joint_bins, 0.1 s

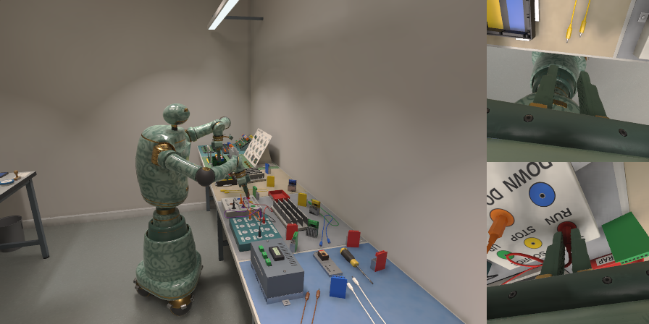R joints 86 36 -83 104 92 -101 99, 552 -145 65, 31 0 -95, -1 100 0, 10. L joints 119 23 -85 120 146 -112 -37, 362 51 231, 1 0 -100, 15 -99 0, 27. Torso joints 253. Base. Camera 598 -1724 730, -4 96 -28, 100 4 -1

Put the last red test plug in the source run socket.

128 128 128 128 129 128 128 0 128 128 128 128 128 128 128 64 128 128 128 128
